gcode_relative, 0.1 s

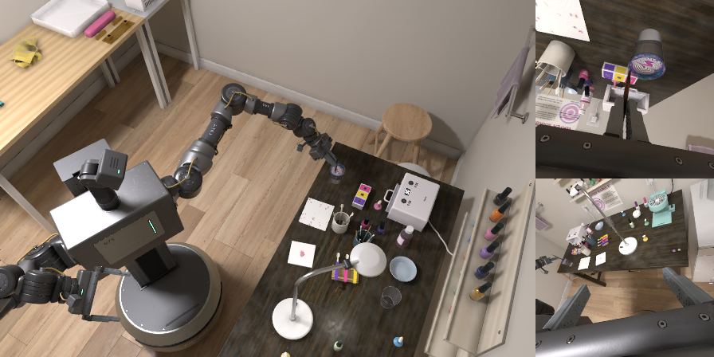R 366 -98 450, 41 69 -60, 68 -66 -31, 110. L 224 844 161, 63 33 -70, -47 88 0, 6. Base. Camera 910 42 1583, -46 31 -83, 58 82 -2

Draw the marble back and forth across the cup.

T2 G91 G1 X-0.2 Y0.3 Z-4.5 A0.0 B0.0 C0.0 S0.0
